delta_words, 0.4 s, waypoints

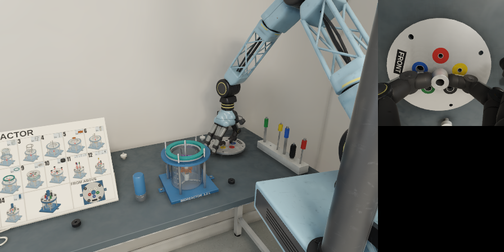R 165 500 1021, -1 100 -1, -82 -2 -57, 21, tips 0 -25 158, 30 105 170, 0 19 160, -30 108 170. Base. Camera 535, -1 37 93, 100 4 0

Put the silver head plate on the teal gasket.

R left 8 up 100 near 11 tipaway 0 close 15t500513492i500491505m500478487r500497502 B499500500
